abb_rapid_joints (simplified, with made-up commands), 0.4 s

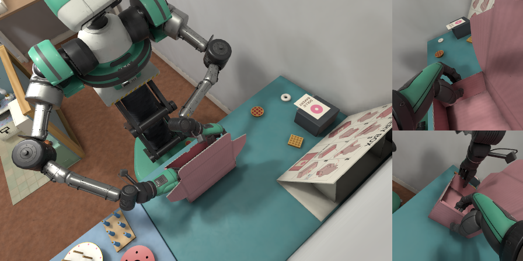R joints 73 47 -87 80 134 -52 -84, 505 -101 786, -1 30 -95, 1 95 30, 32, tips 15 23 125, 23 70 125, 6 70 126, -10 39 65, -21 39 60. L joints 70 23 -83 93 34 -115 159, 516 112 801, 32 -1 -95, -1 -100 1, 11, tips 15 -33 123, 24 -59 124, 6 -60 123, -10 -42 58, -22 -41 53. Torso joints 224. Camera 921 -144 1633, -53 23 -82, 60 78 -17
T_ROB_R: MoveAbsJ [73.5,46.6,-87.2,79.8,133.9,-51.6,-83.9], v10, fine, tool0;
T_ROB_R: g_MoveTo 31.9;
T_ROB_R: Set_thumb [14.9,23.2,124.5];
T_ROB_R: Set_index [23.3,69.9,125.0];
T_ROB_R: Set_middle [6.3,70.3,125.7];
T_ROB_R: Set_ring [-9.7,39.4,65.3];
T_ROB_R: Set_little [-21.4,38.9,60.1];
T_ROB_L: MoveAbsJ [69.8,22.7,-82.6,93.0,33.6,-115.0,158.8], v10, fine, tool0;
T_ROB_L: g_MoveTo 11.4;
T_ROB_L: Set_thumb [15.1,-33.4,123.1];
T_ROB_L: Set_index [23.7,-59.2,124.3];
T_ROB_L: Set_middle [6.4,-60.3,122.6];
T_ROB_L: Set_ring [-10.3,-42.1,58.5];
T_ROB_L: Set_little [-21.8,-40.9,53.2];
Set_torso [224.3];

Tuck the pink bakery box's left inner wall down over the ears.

T_ROB_R: MoveAbsJ [72.6,44.8,-87.5,76.6,134.6,-53.2,-84.5], v40, fine, tool0;
T_ROB_R: g_MoveTo 31.2;
T_ROB_R: Set_thumb [14.5,23.4,124.4];
T_ROB_R: Set_index [23.4,70.4,125.0];
T_ROB_R: Set_ring [-9.9,39.4,73.3];
T_ROB_R: Set_little [-21.2,39.2,59.3];
T_ROB_L: MoveAbsJ [69.3,22.8,-83.0,91.8,33.1,-113.9,158.3], v20, fine, tool0;
T_ROB_L: g_MoveTo 0.0;
T_ROB_L: Set_thumb [17.4,-55.4,115.2];
T_ROB_L: Set_index [22.5,-50.5,121.5];
T_ROB_L: Set_middle [6.3,-55.7,121.5];
T_ROB_L: Set_ring [-10.7,-42.5,58.2];
T_ROB_L: Set_little [-21.8,-40.9,52.2];
Set_torso [223.2];
